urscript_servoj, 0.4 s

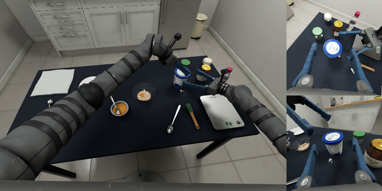R joints 21 47 -31 80 139 -37 105, 655 -277 107, 69 69 -23, 71 -71 0, 124. L joints 59 -4 -52 59 -142 70 -40, 679 -199 176, 31 -65 -70, -91 -42 -1, 118. Camera 94 1 668, 60 1 -80, 1 -100 0
servoj([0.3728, 0.8194, -0.5386, 1.4001, 2.4221, -0.6482, 1.8366]) # right
rq_move(0) # right
servoj([1.0383, -0.0753, -0.9055, 1.0329, -2.4830, 1.2177, -0.6975]) # left
rq_move(12) # left

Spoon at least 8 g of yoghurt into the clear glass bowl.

servoj([0.4539, 0.6443, -0.5695, 1.2013, 2.3831, -0.6773, 1.7577]) # right
servoj([1.0384, -0.0752, -0.9052, 1.0328, -2.4821, 1.2178, -0.6985]) # left
